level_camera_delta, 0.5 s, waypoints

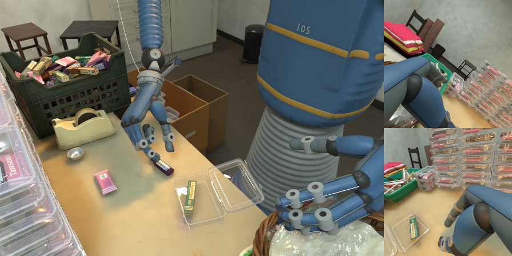R -99 623 712, 43 79 -43, -71 0 -70, 16, tips 27 45 198, 32 104 200, 8 70 120, -18 65 106. L 209 441 435, -85 40 35, 36 -4 93, 154, tips 26 17 196, 37 -167 199, 7 -168 200, -22 -169 194. Camera 703, 0 60 80, 100 0 0

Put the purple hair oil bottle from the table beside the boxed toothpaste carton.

R508534490500500500509t500494500i499507500m500500500r500500500 L501500500500500500500
